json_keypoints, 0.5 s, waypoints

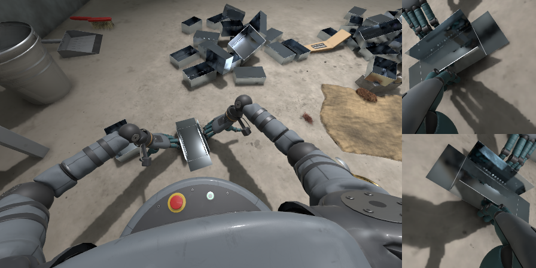R 442 -177 22, 4 -26 -96, 3 96 -26, 96, tips 15 -36 106, 21 129 107, 4 130 108, -12 131 104, -31 125 83. L 392 123 29, -5 27 -96, -32 91 28, 96, tips 15 36 106, 21 -129 107, 5 -135 105, -12 -131 105, -30 -124 84. Head -10 60. Camera 117 -11 644, 49 -9 -87, -17 -98 0
{"right": {"points": [437.7, -145.6, 137.9, 440.8, -233.2, 37.5, 443.8, -121.2, 7.0], "thumb": [15.2, -36.3, 106.4], "index": [21.3, 129.3, 106.9], "middle": [4.2, 129.8, 108.3], "ring": [-12.2, 130.6, 104.3], "little": [-30.8, 125.3, 83.0]}, "left": {"points": [398.8, 90.0, 144.3, 373.9, 175.6, 45.2, 410.7, 70.4, 13.0], "thumb": [14.9, 36.3, 105.9], "index": [21.1, -129.3, 106.7], "middle": [5.1, -134.9, 104.9], "ring": [-12.3, -130.7, 104.7], "little": [-30.4, -124.3, 84.3]}, "head": [-0.174, 1.047]}

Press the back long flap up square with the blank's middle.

{"right": {"points": [433.0, -129.6, 137.3, 439.0, -217.9, 37.6, 437.1, -106.3, 6.1], "thumb": [15.1, -36.4, 106.3], "index": [21.1, 129.0, 107.2], "middle": [10.2, 147.5, 93.1], "ring": [-12.5, 130.3, 104.9], "little": [-30.7, 125.1, 83.4]}, "left": {"points": [399.5, 68.9, 148.5, 377.7, 152.3, 46.9, 411.7, 45.3, 17.9], "thumb": [15.0, 36.4, 106.4], "index": [20.9, -129.3, 107.3], "middle": [7.9, -146.4, 94.5], "ring": [-12.4, -130.6, 104.9], "little": [-30.5, -124.4, 83.8]}}
